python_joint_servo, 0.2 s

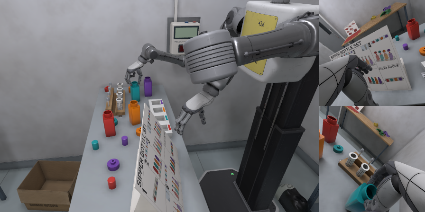R joints 12 38 -1 100 39 -72 1, 615 -460 136, 0 0 -100, 99 17 0, 36, tips 14 23 134, 26 74 136, 7 76 135, -11 43 71. L joints 83 42 -100 138 -137 98 -42, 403 139 207, 0 0 -100, -94 -34 0, 104, tips 9 10 133, 25 -112 135, 6 -113 135, -11 -113 131. Torso joints 861. Base. Camera 623 790 696, -12 -85 -51, -99 14 1
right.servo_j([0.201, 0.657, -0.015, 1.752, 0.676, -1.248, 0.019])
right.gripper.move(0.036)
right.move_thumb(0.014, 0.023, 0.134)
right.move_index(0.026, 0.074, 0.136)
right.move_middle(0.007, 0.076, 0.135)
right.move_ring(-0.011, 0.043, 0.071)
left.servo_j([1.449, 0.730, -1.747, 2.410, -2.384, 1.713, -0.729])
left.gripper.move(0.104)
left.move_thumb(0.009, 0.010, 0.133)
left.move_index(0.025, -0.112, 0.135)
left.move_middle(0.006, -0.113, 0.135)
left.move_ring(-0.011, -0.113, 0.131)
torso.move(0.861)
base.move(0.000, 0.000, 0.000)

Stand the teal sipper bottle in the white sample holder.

right.servo_j([0.205, 0.663, -0.012, 1.763, 0.680, -1.262, 0.027])
right.gripper.move(0.019)
right.move_thumb(0.016, 0.046, 0.128)
right.move_index(0.025, 0.063, 0.133)
right.move_middle(0.006, 0.066, 0.131)
right.move_ring(-0.011, 0.043, 0.068)
